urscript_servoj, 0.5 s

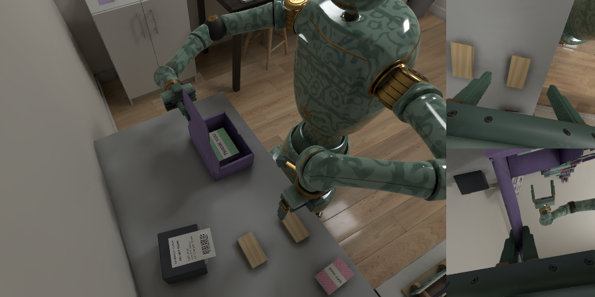R joints 90 33 -89 63 -21 71 59, 624 -59 160, -1 100 0, -100 -1 -1, 8. L joints 131 63 -116 105 -109 104 -84, 490 344 116, 0 -2 -100, -100 1 0, 96. Torso joints 240. Base. Camera 781 513 799, -24 -52 -82, -89 46 -3
servoj([1.5737, 0.5747, -1.5486, 1.1039, -0.3689, 1.2414, 1.0329]) # right
rq_move(237) # right
servoj([2.2838, 1.0917, -2.0296, 1.8300, -1.9072, 1.8088, -1.4646]) # left
rq_move(31) # left
set_torso([0.240])
set_base([0.000, 0.000, 0.0000])

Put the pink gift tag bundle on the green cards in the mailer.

servoj([1.5753, 0.5760, -1.5484, 1.1066, -0.3684, 1.2393, 1.0350]) # right
rq_move(255) # right
servoj([2.3324, 1.2778, -2.1248, 1.6370, -2.0009, 1.8615, -1.7909]) # left
rq_move(3) # left
set_base([0.000, 0.000, 0.0001])
